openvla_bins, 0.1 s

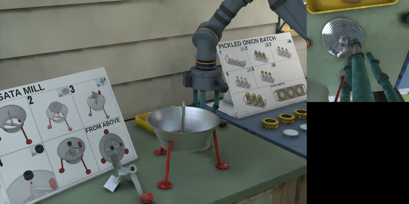R 165 81 1430, 1 94 33, 29 -32 90, 46. Base. Camera 616, 0 -94 -34

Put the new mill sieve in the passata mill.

119 133 128 128 124 126 91 128 128 128
